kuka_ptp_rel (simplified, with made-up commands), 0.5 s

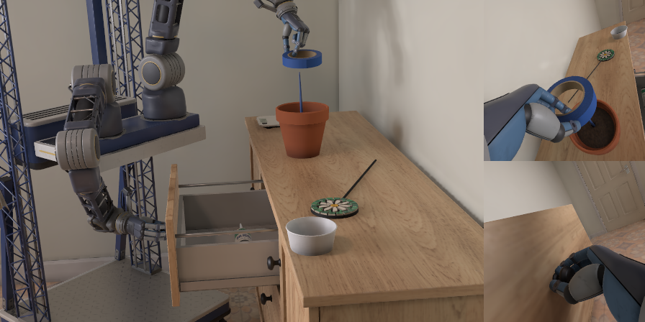R joints 45 101 2 123 -59 -110 44, 525 -177 663, 70 70 -14, 71 -70 9, 8, tips 13 28 103, 18 49 103, 3 49 104, -10 47 102. L joints 12 7 -14 108 41 45 -45, 652 237 1097, -4 -27 -96, -100 0 4, 5, tips 13 -26 104, 14 -48 105, 6 -38 53, -8 -35 48. Torso joints 488. Camera 1846 -1335 1369, -64 71 -29, 75 66 -4

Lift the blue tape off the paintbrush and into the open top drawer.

R: PTP_REL {A1 0.50, A2 0.01, A3 -0.05, A4 0.03, A5 -0.45, A6 0.23, A7 -0.19}
R: GRIP(0.0)
L: PTP_REL {A1 0.00, A2 -0.04, A3 -0.01, A4 -0.06, A5 -0.07, A6 0.08, A7 0.08}
L: GRIP(0.0)
L: SET_thumb({thumb_x -1.2, thumb_y -0.7, thumb_z 0.2})
L: SET_ring({ring_x -1.0, ring_y -0.9, ring_z -0.9})
